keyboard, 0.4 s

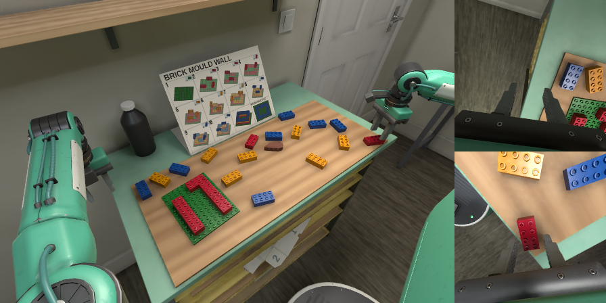R 530 542 636, 0 100 -1, -14 1 99, 44. L -359 489 360, -1 100 0, 79 1 62, 44. Camera 600, -3 70 72, 100 4 0

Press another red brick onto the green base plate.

R> a3 s1
